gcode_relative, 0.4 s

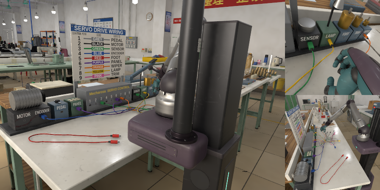R 497 -434 79, 20 21 -96, 69 -72 -1, 15, tips 17 26 106, 18 68 108, 7 44 74, -10 40 66, -22 40 59. Base. Camera -305 611 403, 63 -74 -25, -75 -66 4

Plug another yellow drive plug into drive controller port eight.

G91 G1 X-41.3 Y41.9 Z0.9 A-1.3 B0.5 C27.6 S14.4
